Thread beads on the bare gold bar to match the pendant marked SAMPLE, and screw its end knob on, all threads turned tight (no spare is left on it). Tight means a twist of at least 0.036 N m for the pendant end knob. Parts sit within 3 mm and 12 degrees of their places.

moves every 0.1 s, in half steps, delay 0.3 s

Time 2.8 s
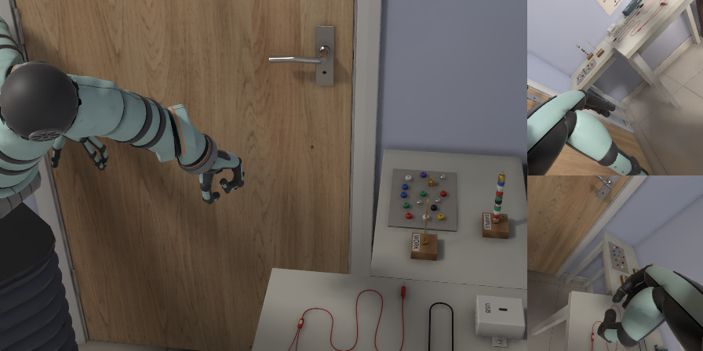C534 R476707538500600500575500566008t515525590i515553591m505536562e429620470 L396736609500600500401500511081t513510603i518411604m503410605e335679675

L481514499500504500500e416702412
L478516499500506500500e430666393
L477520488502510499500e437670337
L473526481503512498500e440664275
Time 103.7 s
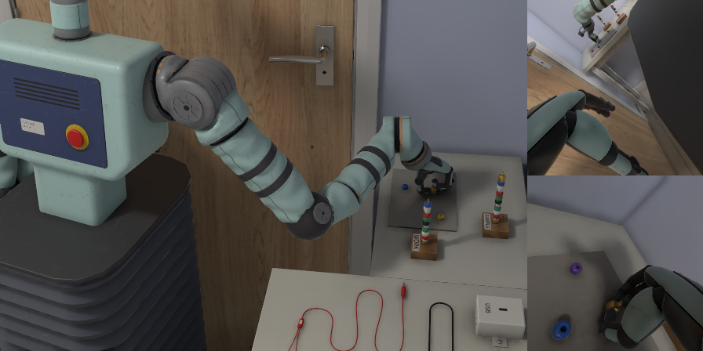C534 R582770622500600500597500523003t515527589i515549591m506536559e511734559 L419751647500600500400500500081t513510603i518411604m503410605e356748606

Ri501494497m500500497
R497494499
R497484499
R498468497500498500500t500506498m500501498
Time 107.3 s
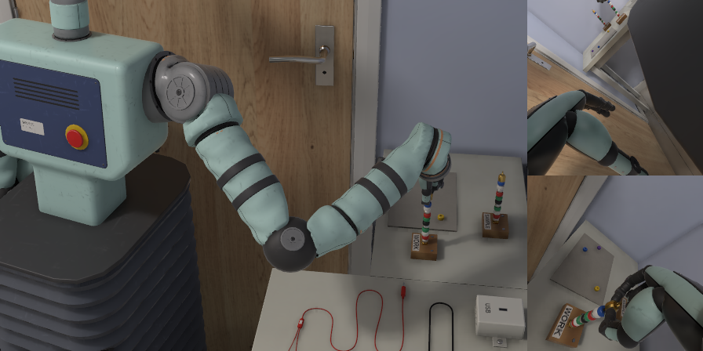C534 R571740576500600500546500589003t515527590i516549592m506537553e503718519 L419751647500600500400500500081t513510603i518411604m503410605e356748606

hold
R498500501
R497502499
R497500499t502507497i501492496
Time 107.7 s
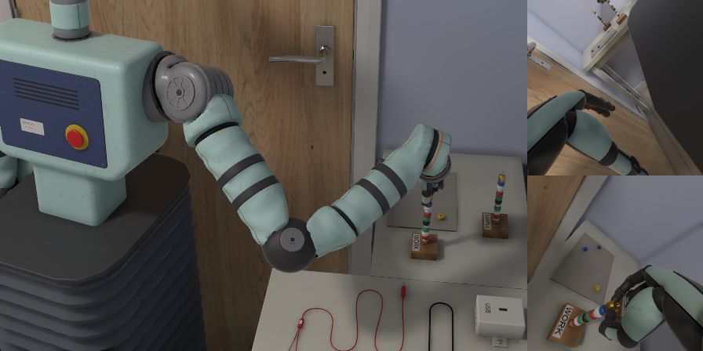C534 R571741576500600500546500589003t515527590i516549592m506537553e502718519 L419751647500600500400500500081t513510603i518411604m503410605e356748606

R497500499500506500500
R497502499500538500500e482514501
R499500498500570500500
R496500498500584500500t500507497i501493496e475524505
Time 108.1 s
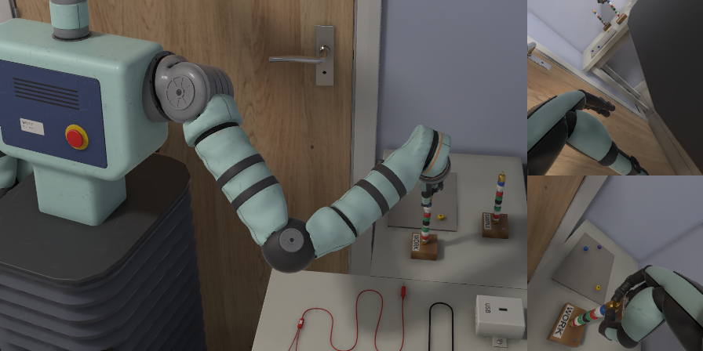C534 R570741576500600500546500589003t515527591i516548591m506537553e502718519 L419751647500600500400500500081t513510603i518411604m503410605e356748606

R496500498500588500500
R497500499500588500500e496526525
R497498499499588498500
R497498499499590498500e514534552
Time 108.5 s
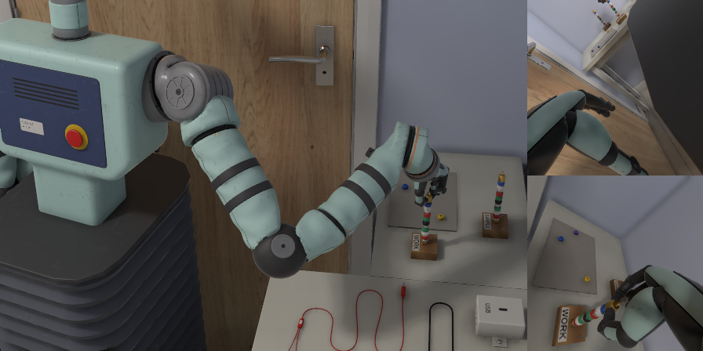C534 R570741576500600500584500554003t516527590i516548591m506537553e497723520 L419751647500600500400500499081t513510603i518411604m503410605e356748606

R497498499500588500500
R496498500500588500500e516552602
R497498502497582499500t501505499i500495498
R497498502497550499500t500502499i500498499
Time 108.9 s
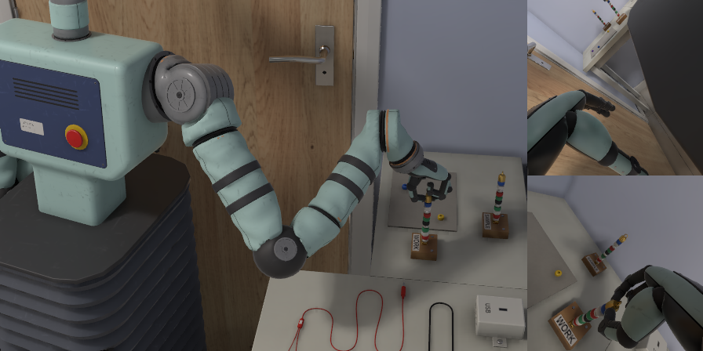C534 R570741575500600501599500489003t516527590i517548591m506537553e500730532 L419751647500600500400500500081t513510603i518411604m503410605e356748606

R497498502497514499500t500499500i500501500
R497498499497496499500t500498500i500501500
R498496497498492501500t500498500i500502500
R496492498500494500500t500497500i500502500
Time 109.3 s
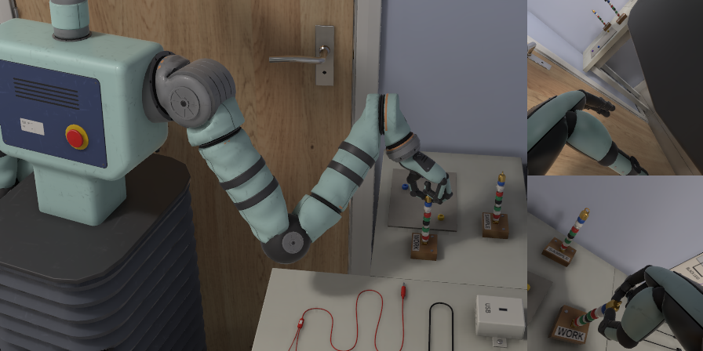C534 R570741575500600501584500446003t515527590i516548591m506537553e501738548 L419751647500600500400500500081t513510603i518411604m503410605e356748606

R498488501500496500500t500496500i500504500
R498480504500496500500t500498500i500504500m500500502
R497474506500494500500t499500500i499504500m500500505e509498511
R496480505m500498506
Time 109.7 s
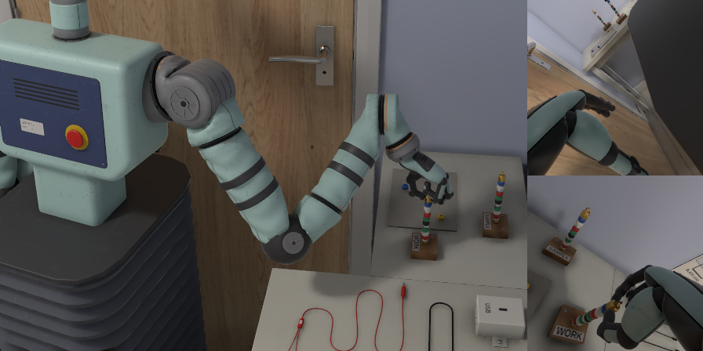C534 R570741575500600500586500449007t515524590i516551591m506537553e501737547 L419751647500600500400500500081t513510603i518411604m503410605e356748606

Ri499501500m500499506
Rm500500504
Ri499500500m499501503
hold
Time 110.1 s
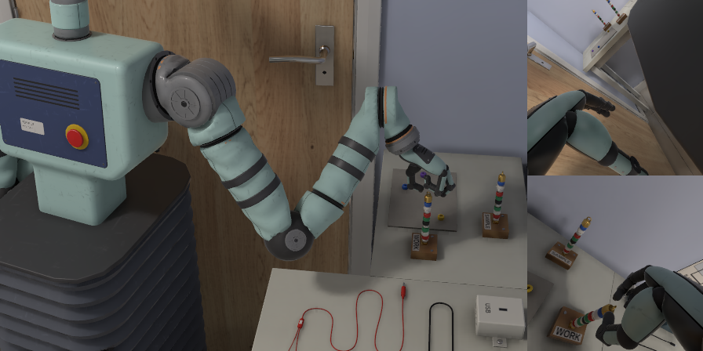C534 R569738576500600500588500452011t515522590i515555591m506537557e502737549 L419751647500600500400500500081t513510603i518411604m503410605e356748606

Rt500498503i499504505m500500504
Rt500489511i498514512m499503518
Rt501478514i502525513m499521536
Rt501474510i504524507m499541537
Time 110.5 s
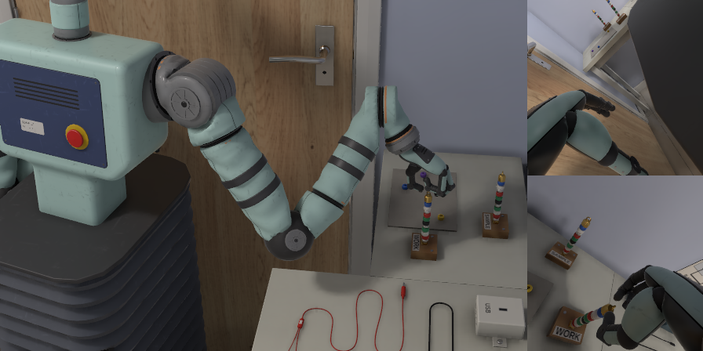C534 R569738576500600500588500452011t514523590i514555591m505537562e502737549 L419751647500600500400500500081t513510603i518411604m503410605e356748606

Rt499479503i504516501m501548523
Rt498488499i505508499m501531507
Rt498494498i503504499m501517500
Rt499497499
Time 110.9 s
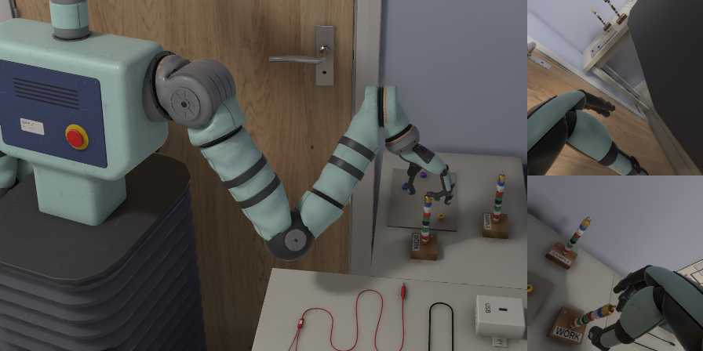C534 R569738576500600500588500452053t515502605i515581605m504555598e502737549 L419751647500600500400500500081t513510603i518411604m503410605e356748606

R497496499500494500500t499503501i501496501m500496500
R497496499500454500500t500510501i500490501m500488500
R497498499500412500500t500515501i500486501m500488500
R495496496502396499500t500512500i500488500m500488500e477444386
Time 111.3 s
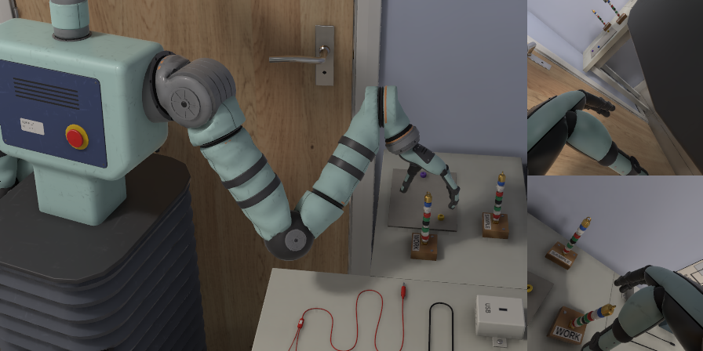C534 R569738576500600500588500453081t513490603i520589604m505589605e502737548 L419751647500600500400500500081t513510603i518411604m503410605e356748606

R497494495502392499500t500510500i500489500m500488500
R499496498502390499500t500511500i500489500m500488500e483470452
R500496500503392501500t500512500i500489500m500488500e498476473
R500496500503392501500t500511500i500488500m500488500
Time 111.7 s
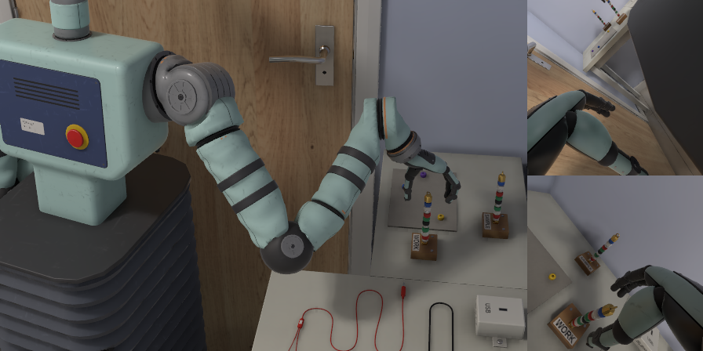C534 R569738576499600499599501515056t513505605i520573606m505573605e499725524 L419751647500600500400500500081t513510603i518411604m503410605e356748606

R500496500502392499500t500510500m500493500e535470496
R500496500502392499500t500508500i500494500m500495500
R500496500503392501500t500504500i500496500m500497500e561460517
R500494500501392502500t500502499i500497499
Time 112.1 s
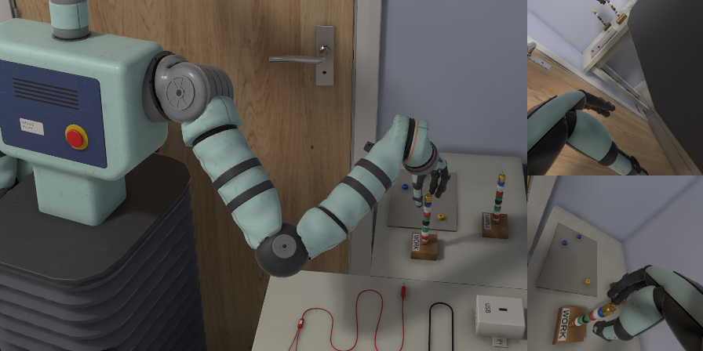C534 R569738576500600499564501577031t513516605i520561606m505560605e500720520 L419751647500600500400500500081t513510603i518411604m503410605e356748606

R498494501500392500500t500507498i500495499m500496499e571448535
R498496501500392500500t500501500i500499500m500499500
R500496500500400500500i500501500
R500494500500440500500
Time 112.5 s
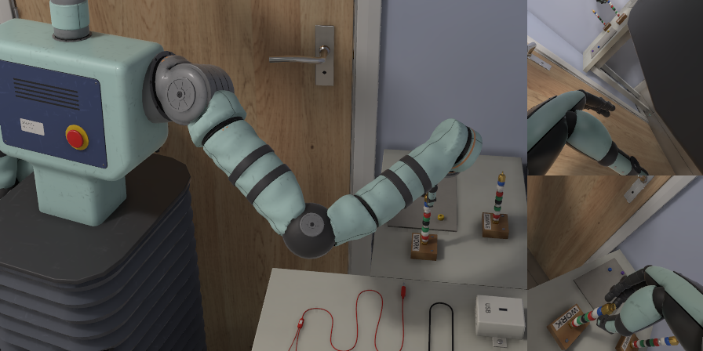C534 R570738576500600500476500597018t513524604i520553605m505554605e516709525 L419751647500600500400500500081t513510603i518411604m503410605e356748606

Ri500501500
hold
R496496498500500500500t500503500i500498500m500497500
Rt500506500i500496500m500495500
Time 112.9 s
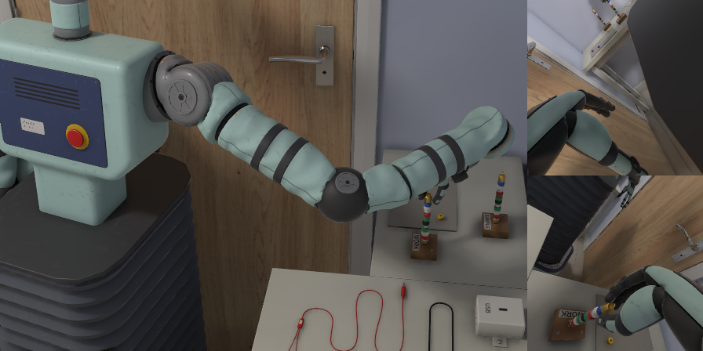C534 R570738576500600501426500568016t513525605i520553605m505553605e525700530 L419751647500600500400500500081t513510603i518411604m503410605e356748606

Ri500496500m500495500
Rt500505500i500496500m500495500
Rt500501500i500498500m500499500
Rt500506498m500498498
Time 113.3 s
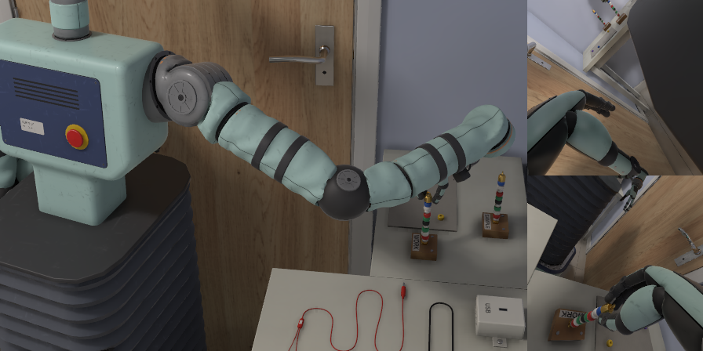C534 R570738576500600501426500567010t513528605i520551605m505550605e525700530 L419751647500600500400500500081t513510603i518411604m503410605e356748606

Rt501510497i499497499m500497498
Rt501512495i499496498m500495497
R498496501500506500500t501511496i499495498m500495498
R498498501500542500500i499493498m500494498
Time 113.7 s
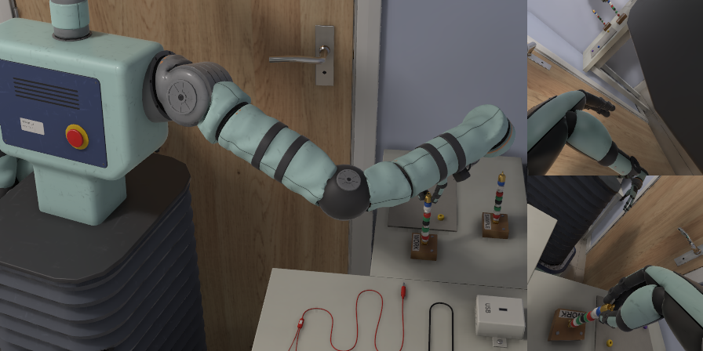C534 R570737576500600501426500568008t513529605i520550606m505549605e525700530 L419751647500600500400500500081t513510603i518411604m503410605e356748606

R496498500499578498500e451550468
R495496496499592498500
R496496498500596500500e438552469
R497498499500596500500
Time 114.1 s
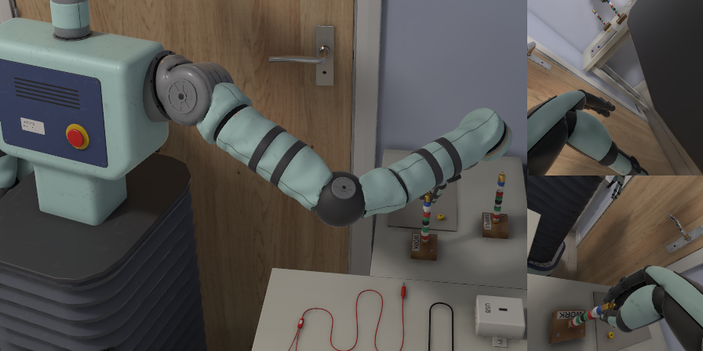C534 R570738576500600500443500582006t513531604i521550605m505548605e523702529 L419751647500600500400500500081t513510603i518411604m503410605e356748606

R497498499502596499500e439544480
R497498499502596499500
R496498500502596499500e453530491
R497498502500596500500e463528501
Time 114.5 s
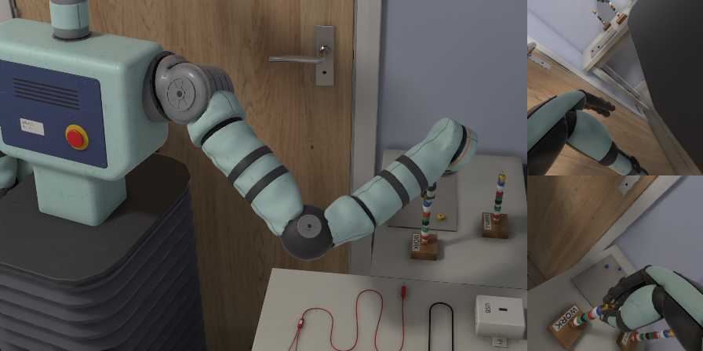C534 R570738576500600499514501599006t513530604i521550606m505547605e510713522 L419751647500600500400500500081t513510603i518411604m503410605e356748606

R497498502500596500500
R497498502499596498500e495520515
R497498502499596498500
R498498504500596500500e524522544
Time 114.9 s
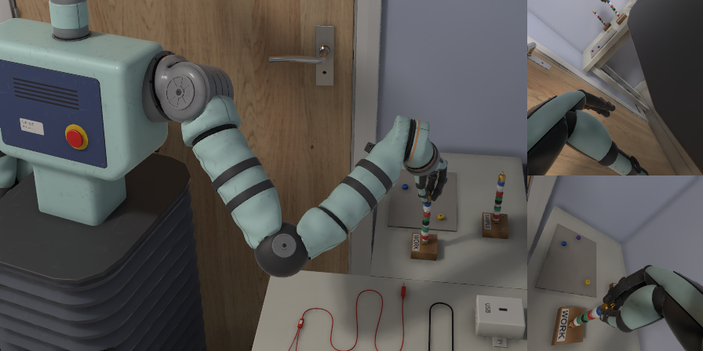C534 R569738576499600500583500556006t513530604i521550606m505547605e498721519 L419751647500600500400500500081t513510603i518411604m503410605e356748606

R499498503498596501500
R499498503498598501500e531544596
R499496503497590499500
R499496503496554500500
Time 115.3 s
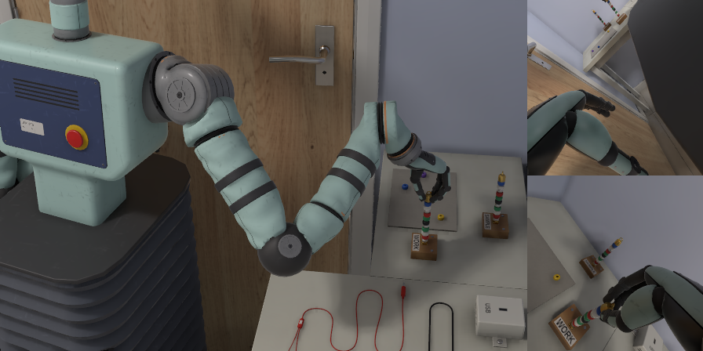C534 R569738576500600501600500494006t513530604i521550606m505547605e500725525 L419751647500600500400500500081t513510603i518411604m503410605e356748606

hold
hold
R497496499
hold
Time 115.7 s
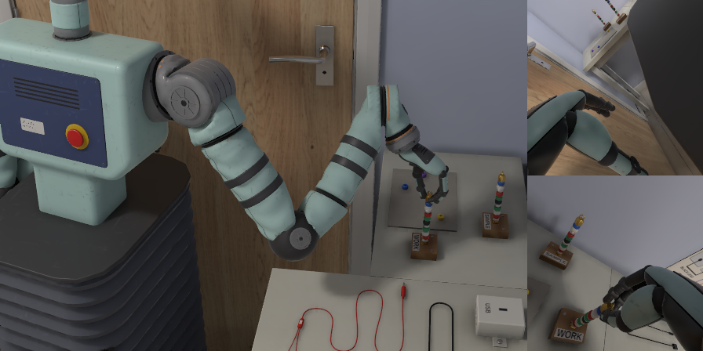C534 R569738576500600501583500444006t513530604i521550606m505547605e504735547 L419751647500600500400500500081t513510603i518411604m503410605e356748606

Rt502508498i498495498m500497499
Rt501503499i499498499m500499499
R497496499500496500500t500499500i500501500m500501500
R497496499500492500500t499499500m500502500
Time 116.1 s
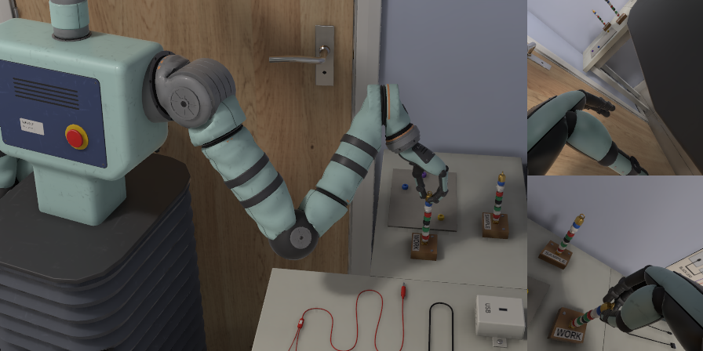C534 R569738576500600500583500445006t513530604i520550606m505547605e504735547 L419751647500600500400500500081t513510603i518411604m503410605e356748606

R496496498500482500500t499498500i500502500m500502500
R496498498500446500500t500498500i500502500m500503500
R498498497500410500500t500497500i500503500m500504500e485432372
R498494497503394501500m500504500
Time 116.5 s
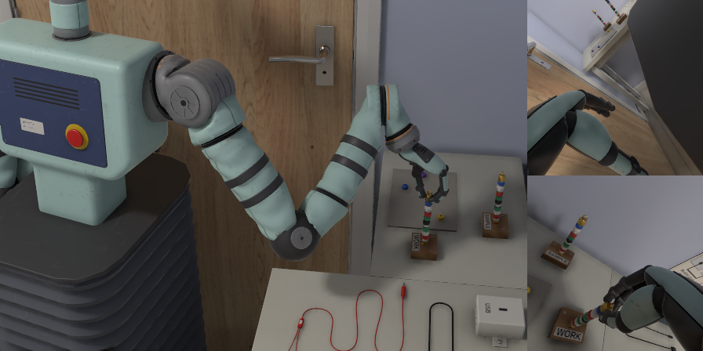C534 R569738576500600500587500451010t513528605i521552606m505549605e505733543 L419751647500600500400500500081t513510603i518411604m503410605e356748606

R497492499503390501500i500501500
R497494499502390499500e476474456
R499496498503392498500
R502496499502390499500e512478488
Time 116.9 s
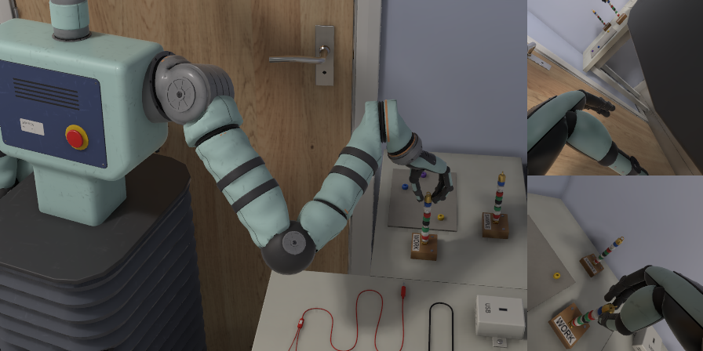C534 R569738576499600499597501524016t513526605i521555606m505553605e500721520 L419751647500600500400500499081t513510603i518411604m503410605e356748606

R502496499502390499500t500499500
R500496500503392501500e548472514
R500496500501392502500
R500494500501390502500e570458533
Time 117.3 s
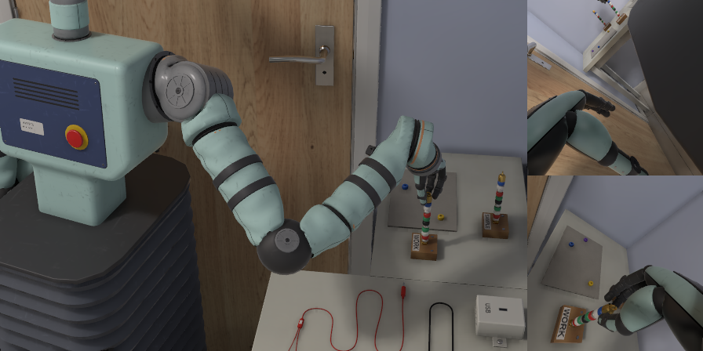C534 R569738576500600499547501588016t513525604i521555606m505554605e503715517 L419751647500600500400500500081t513510603i518411604m503410605e356748606

R498494501501392502500
R499496503500392500500
R500494500500398500500t500503500i499496499m500498500
R500494500500440500500t500505500i499493499m500496500
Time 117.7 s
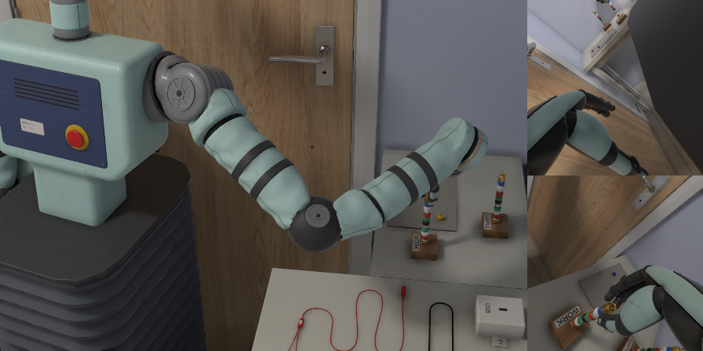C534 R569738576500600500467500594017t513525604i521555606m505554605e517706523 L419751647500600500400500500081t513510603i518411604m503410605e356748606

Ri500494500m500496500
R496494498500506500500t500505500i500496500m500496500
R496496498500520500500t500499500i500501500m500496500
R497498499500554500500m500495500e468534477
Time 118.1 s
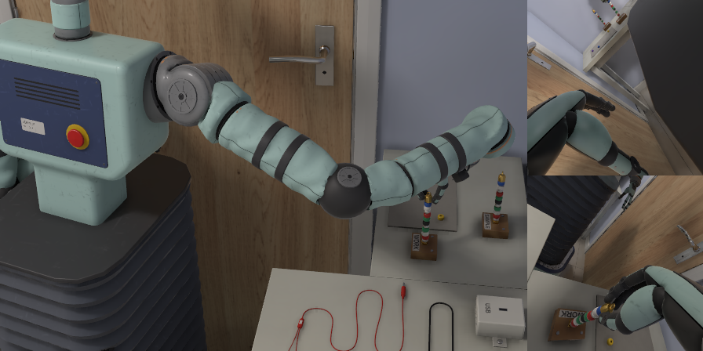C534 R570738576500600500427500568010t513528605i520550605m505550605e525699529 L419751647500600500400500500081t513510603i518411604m503410605e356748606

R497498499500588500500t500505498i499497499m500500499
R496496498500604500500t501511497i499494499m500500499e432554459
R496496498500608500500t501514496i499493498m500498498
R497496499501610497500t502512497i499493498e430542467
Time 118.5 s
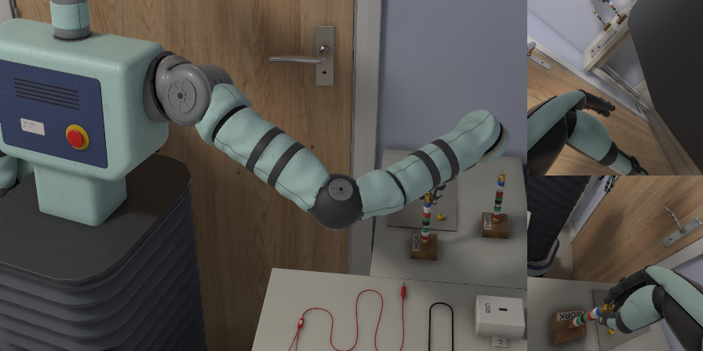C534 R570738576500600500460500592008t512527605i520550605m505547605e518705524 L419751647500600500400500500081t513510603i518411604m503410605e356749606

R496496500501608497500t503510497i498492497
R497496502502608499500i498491497e450528483
R497496502502608499500t504509497e465526495
R497496502502608499500
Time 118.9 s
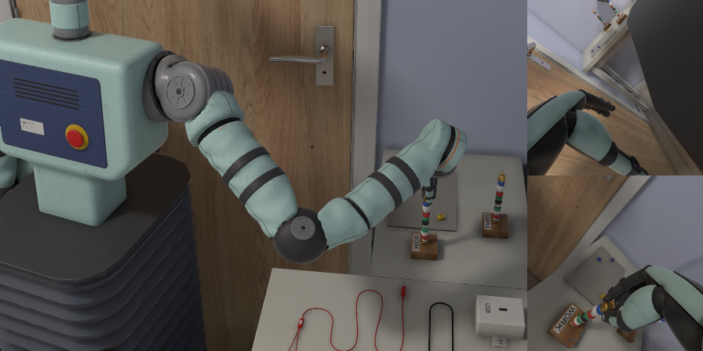C534 R569738576500600499541501591004t511531604i521550606m506547604e504713516 L419751647500600500400500500081t513510603i518411604m503410605e356748606

R498496504499608498500e504518519
R498498504499608498500
R499498503500608500500
R498496501498602501500e543530570
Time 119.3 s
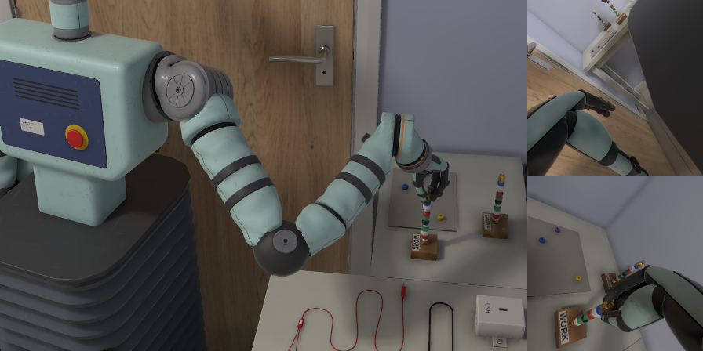C534 R569738576499600500591501541004t511531604i521550606m506546604e499717516 L419751647500600500400500500081t513510603i518411604m503410605e356748606

R498496501497596499500
R499496503497566499500
R500494504497526499500
R498494501
